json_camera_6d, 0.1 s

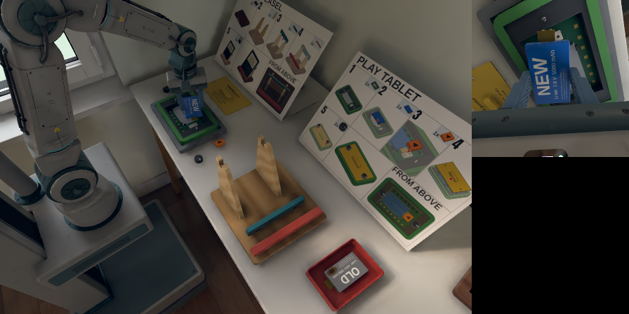R -141 -168 931, 2 60 80, -98 19 -12, 51. Camera 1473, -2 -60 -80
{"arm": {"position": [-0.141, -0.168, 0.931], "rotation": [0.220, 0.776, -0.590, -0.975, 0.186, -0.119], "gripper": 0.051}}

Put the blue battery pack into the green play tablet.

{"arm": {"position": [-0.169, -0.173, 0.945], "rotation": [0.488, 0.691, -0.533, -0.873, 0.400, -0.280], "gripper": 0.041}}
